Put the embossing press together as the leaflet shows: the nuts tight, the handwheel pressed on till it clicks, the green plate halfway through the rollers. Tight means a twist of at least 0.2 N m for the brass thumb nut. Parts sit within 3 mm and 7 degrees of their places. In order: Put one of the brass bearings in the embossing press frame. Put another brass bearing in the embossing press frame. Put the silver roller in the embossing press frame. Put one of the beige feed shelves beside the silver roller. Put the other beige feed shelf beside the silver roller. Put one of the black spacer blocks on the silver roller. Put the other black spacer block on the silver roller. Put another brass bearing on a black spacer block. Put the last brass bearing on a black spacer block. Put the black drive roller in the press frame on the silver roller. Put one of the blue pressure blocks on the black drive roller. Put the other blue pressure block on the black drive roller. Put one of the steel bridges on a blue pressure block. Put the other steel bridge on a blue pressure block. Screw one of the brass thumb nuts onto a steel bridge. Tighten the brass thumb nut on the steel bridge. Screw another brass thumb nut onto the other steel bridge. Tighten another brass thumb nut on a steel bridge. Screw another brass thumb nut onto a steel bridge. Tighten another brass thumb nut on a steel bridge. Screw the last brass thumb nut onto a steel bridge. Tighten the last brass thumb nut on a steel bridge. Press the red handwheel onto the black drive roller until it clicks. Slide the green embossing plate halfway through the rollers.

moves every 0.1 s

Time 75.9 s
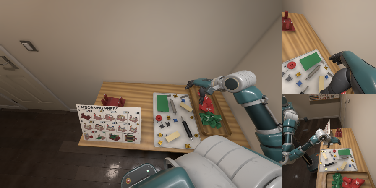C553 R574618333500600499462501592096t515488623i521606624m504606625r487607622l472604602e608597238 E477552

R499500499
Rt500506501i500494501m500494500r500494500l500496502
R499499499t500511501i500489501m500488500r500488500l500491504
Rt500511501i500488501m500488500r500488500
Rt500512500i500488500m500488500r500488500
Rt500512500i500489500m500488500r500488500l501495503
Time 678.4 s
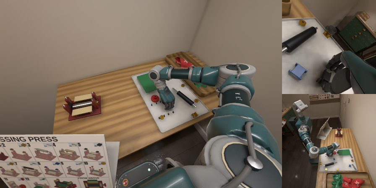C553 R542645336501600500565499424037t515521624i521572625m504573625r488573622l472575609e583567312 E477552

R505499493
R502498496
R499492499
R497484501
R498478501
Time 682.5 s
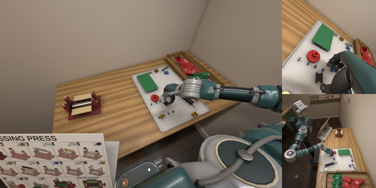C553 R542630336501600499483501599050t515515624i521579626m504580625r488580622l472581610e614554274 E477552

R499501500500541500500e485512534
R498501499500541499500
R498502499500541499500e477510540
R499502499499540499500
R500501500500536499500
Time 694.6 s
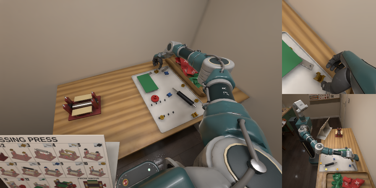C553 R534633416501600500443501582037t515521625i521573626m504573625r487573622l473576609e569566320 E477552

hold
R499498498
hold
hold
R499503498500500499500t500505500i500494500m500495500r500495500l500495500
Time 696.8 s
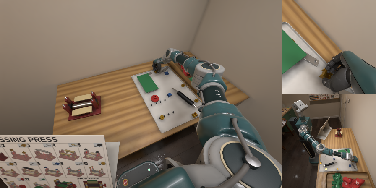C553 R534644416502600500442501582019t515529624i521563625m504563626r487560622l472562609e565572320 E477552

Rt500503499i500501500m500498499r500498500l500498500
Rt501511498i500499500m500496499
Rt501513497i499496499m500495499
Rt500509498m500496499
Rt500509498i500494498
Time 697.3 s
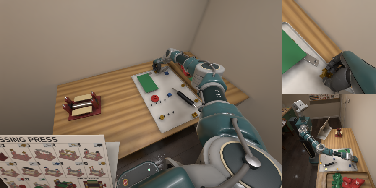C553 R534644416502600500442501582016t516532624i521563625m504563626r487558622l472560609e565572320 E477552

hold
Rt500510497i500494498m500495498r500499500l500499500
Rt501511497i499495499
hold
hold
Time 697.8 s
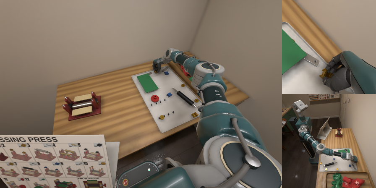C553 R534644416502600500442501582015t516533624i521563625m503562625r487557622l472559609e565572320 E477552

hold
Rr501503500l500505501
Rt500510497l499506501
Rr501503500l500506501
Rr501504500l500506501
Rr500504500l500506500
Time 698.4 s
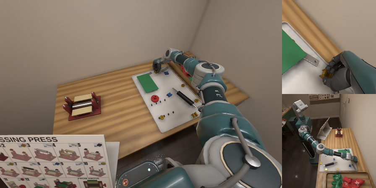C553 R534644416502600500442501582015t516533624i520563625m503562625r489561622l472567611e565572320 E477552

Rr500504500l500507500
Rr500505501l500507500
Rr500505501l501507500
hold
hold
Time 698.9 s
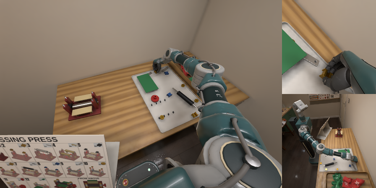C553 R534644416502600500442501582015t516533624i520563625m503562625r489568623l473577611e565572320 E477552

R497482496
R492467493500498500500
R477464484500495500500e514478498
R460475472500492500500
R449482466500490500500
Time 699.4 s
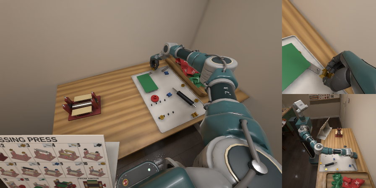C553 R525632411502600500437501578015t515533624i520563626m503562625r489569623l473578611e571564319 E477552

R447486465500489500500
R447488464500488500500e497492503
R447488464500487500500e494492503
R447487464500487500500e490494505
R447488464500486500500e485496507
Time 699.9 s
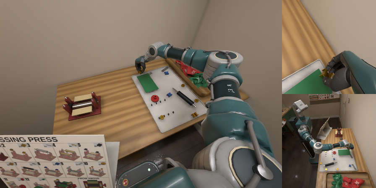C553 R498626394502600501422501563015t515533624i520563625m503562625r489569623l473578611e570560320 E477552

R447489464500485500500e482497508
R447488465500485500500e481497507
R447488464500485500500e476498509
R447487464500485500500e473498509
R447488464500485500500e471500508
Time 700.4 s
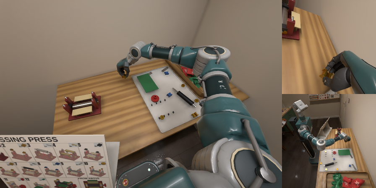C553 R470620376502600501408501540015t515533624i520563626m503562625r489569623l473578611e560557324 E477552

R448489465500484501500e468500508
R447489465500484501500e465500507
R448488465500485500500e462500506
R447488464500485500500e458499505
R447488465500485501500e456499503
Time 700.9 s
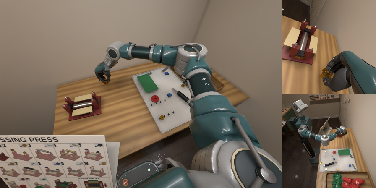C553 R443615359501600502401501513015t515533624i520563626m503562625r489569623l473578611e542556327 E477552

R448488465500485500500e455500500
R448487465500486500500e454501497
R448489464500487500500
R447489464500487501500
R447490465500488501500
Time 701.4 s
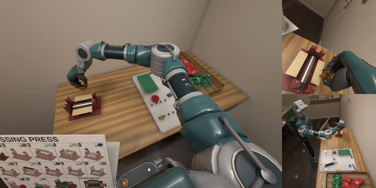C553 R415609342501600502401501488015t515533624i520563625m503562625r489569623l473578611e518557326 E477552

R448492465500489501500e446498484
R452505467500490500500
R459518472501491500500
R473529482501494500500
R487530491501497501500
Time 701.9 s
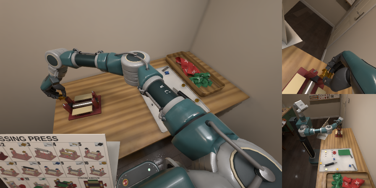C553 R393613328501600502404501471015t515533624i520563626m503562625r489569623l473578611e495560317 E477552

R498520497500499501500
R501507499
hold
hold
hold
hold
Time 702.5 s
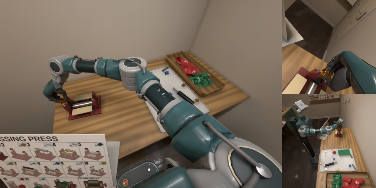C553 R392619327500600502405500470015t515533624i520563625m503562625r489569623l473578611e493564316 E477552

R502500499
R502500500
hold
hold
hold
R501500498
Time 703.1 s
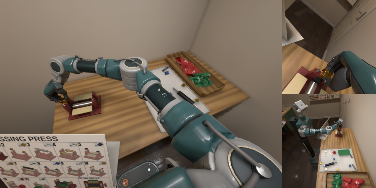C553 R393619328500600502405500470015t515533624i520563626m503562625r489569623l473578611e494564316 E477552

R501501498
R501503498
R500505498
R500507499
R500510499
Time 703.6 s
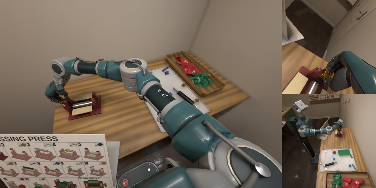C553 R393621328500600502405500470015t515533624i520563625m503562625r489569623l473578611e494565316 E477552

R501517498e497507497
R500522498
R500518498
R500511498
hold
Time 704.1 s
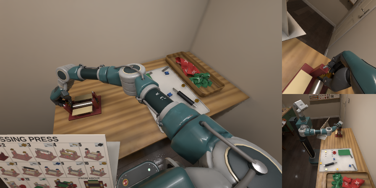C553 R393630327500600502405500470015t515533624i520563625m503562625r489569623l473578611e493569314 E477552

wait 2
R501500499t501507498i500496499m500496499r500503500l501503500
Rt500503500i500499500m500499500r500501500l500501500
Rt500499500i500501500m500501500
Rt500499500i500501500m500501500l499500500
Rt500498500i500502500m500502500r500501500l500502500
Rt500498500i500502500m500503500r500503500l500500501
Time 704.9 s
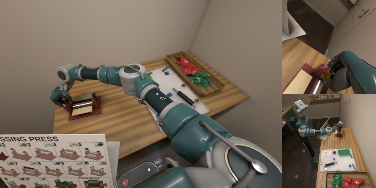C553 R393630328500600502405500470019t515530624i520565626m503564626r489570623l473580611e493570314 E477552

Rt500494500i500505500m500506500r500506500l501503500
Rt500488500i500510500m500511500r500509499l500510498
Rt500486500i500512500m501513500r499510499l499516495
Rr499506499l499512496
Rr499501500l500506497
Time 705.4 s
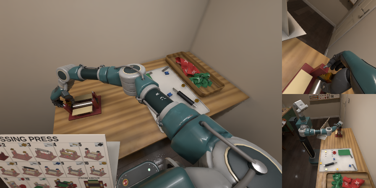C553 R393630328500600502405501470047t515516624i521578626m504578626r488582622l472594607e493570314 E477552

Rr500498500l500502499
Rl499500500
Rl499500500
R500499498l500499500
Rm500500499l500499501
R500496499l500499501
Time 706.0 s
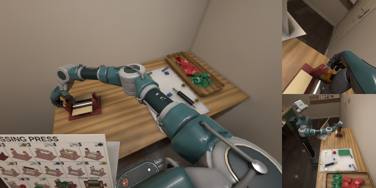C553 R393630327500600502405500470050t515514624i521579626m504580626r488580622l473591609e493570314 E477552

R501481499l499499500
R503464498
R514453498501502500500l499499500e519472514
R528454497500505500500l500496500e534468521
R546470497500508500500l501494500
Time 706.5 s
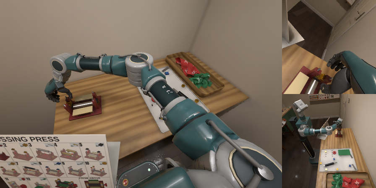C553 R398613327500600503404500473050t515514624i521579626m504580625r488580622l473584611e501559320 E477552

R559491496499510500500l499499499
R566502496499512500500l499502498
R567507495499513499500
R566507495500513499500e565488506
R565507495500514499500e564491500
